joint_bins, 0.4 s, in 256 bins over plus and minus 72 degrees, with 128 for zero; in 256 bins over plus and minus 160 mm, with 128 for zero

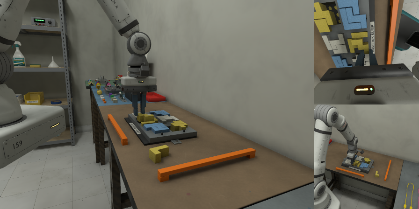R joints -21 23 123 0 34 83, 462 152 54, 0 0 -100, -88 -47 0, 14. Torso joints 437. Camera 583 -454 221, -9 97 -22, 99 10 2

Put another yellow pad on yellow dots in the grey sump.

128 131 129 128 124 128 24 128
